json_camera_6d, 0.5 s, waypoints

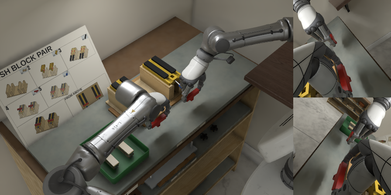R 172 -12 1403, 1 67 74, -76 49 -43, 43, tips 12 9 134, 16 89 136, 7 47 73, -11 44 64. L 41 81 1321, 1 67 74, -70 53 -47, 42, tips 12 -11 134, 17 -91 136, 7 -47 72, -11 -44 63. Base. Camera 1127, -1 -67 -74
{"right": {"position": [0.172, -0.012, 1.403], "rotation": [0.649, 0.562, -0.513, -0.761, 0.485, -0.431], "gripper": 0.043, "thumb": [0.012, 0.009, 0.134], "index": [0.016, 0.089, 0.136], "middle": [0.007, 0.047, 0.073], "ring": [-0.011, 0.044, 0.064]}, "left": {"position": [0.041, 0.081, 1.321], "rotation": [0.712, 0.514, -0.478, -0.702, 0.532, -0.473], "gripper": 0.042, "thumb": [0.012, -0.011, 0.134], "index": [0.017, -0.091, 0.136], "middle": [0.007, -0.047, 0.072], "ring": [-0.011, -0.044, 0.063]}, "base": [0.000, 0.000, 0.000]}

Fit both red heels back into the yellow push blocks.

{"right": {"position": [0.128, -0.093, 1.375], "rotation": [0.649, 0.560, -0.515, -0.761, 0.485, -0.431], "gripper": 0.029, "thumb": [0.013, 0.030, 0.132], "index": [0.018, 0.069, 0.133], "middle": [0.007, 0.048, 0.069], "ring": [-0.011, 0.046, 0.060]}, "left": {"position": [0.003, -0.003, 1.295], "rotation": [0.724, 0.505, -0.470, -0.690, 0.540, -0.483], "gripper": 0.028, "thumb": [0.013, -0.031, 0.132], "index": [0.018, -0.071, 0.134], "middle": [0.007, -0.049, 0.068], "ring": [-0.011, -0.046, 0.061]}, "base": [0.000, 0.000, 0.000]}
